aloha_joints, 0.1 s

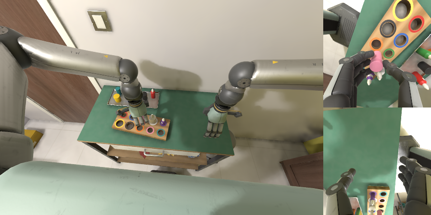R joints 104 45 -116 125 -72 0 -12, 415 -205 942, -1 0 -100, -100 0 1, 105, tips 0 -62 145, 23 60 147, 0 60 147, -23 60 147. L joints 99 34 -113 120 -70 -3 18, 426 143 922, 0 -1 -100, 91 41 0, 26, tips 0 21 145, 23 -15 145, 0 -22 147, -23 -14 145. Torso joints 779. Base. Head 5 56. Camera 126 6 1493, 55 5 -83, 9 -100 0
[1.720, 0.601, -1.967, 2.101, -1.226, -0.053, 0.319, 0.20, 0.000, 0.021, 0.145, 0.023, -0.015, 0.145, 0.000, -0.022, 0.147, -0.023, -0.014, 0.145, 1.810, 0.777, -2.018, 2.186, -1.250, -0.007, -0.204, 0.83, 0.000, -0.062, 0.145, 0.023, 0.060, 0.147, 0.000, 0.060, 0.147, -0.023, 0.060, 0.147, 0.779, 0.000, 0.000, 0.000, 0.088, 0.977]

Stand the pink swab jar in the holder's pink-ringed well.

[1.697, 0.539, -1.949, 2.116, -1.233, -0.062, 0.397, 0.09, 0.000, 0.016, 0.143, 0.023, -0.015, 0.145, 0.000, -0.014, 0.145, -0.023, -0.015, 0.146, 1.809, 0.777, -2.018, 2.186, -1.250, -0.008, -0.205, 0.84, 0.000, -0.062, 0.145, 0.023, 0.060, 0.147, 0.000, 0.060, 0.147, -0.023, 0.060, 0.147, 0.778, 0.000, 0.000, 0.000, 0.088, 0.977]
